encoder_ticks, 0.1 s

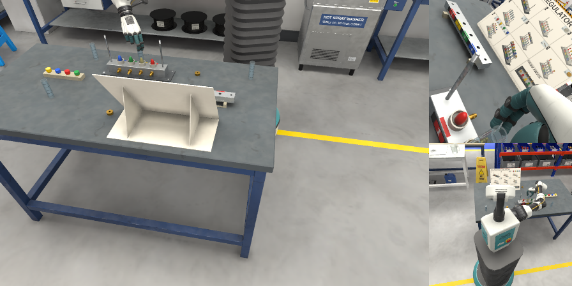R joints 22 66 51 90 -69 -55, 397 -679 997, 4 4 -100, 96 26 5, 18, tips 15 31 124, 24 64 125, 6 64 125, -10 43 56, -22 42 51. Torso joints 448. Base. Camera 1728 -549 1663, -69 12 -71, 17 99 1
2296,2796,2626,3077,1263,1418,18,15,31,124,24,64,125,6,64,125,-10,43,56,-22,42,51,448,0,0,2048

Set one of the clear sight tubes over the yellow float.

2297,2795,2624,3075,1262,1417,17,15,30,124,24,65,125,6,65,125,-11,42,56,-22,42,51,448,0,0,2048
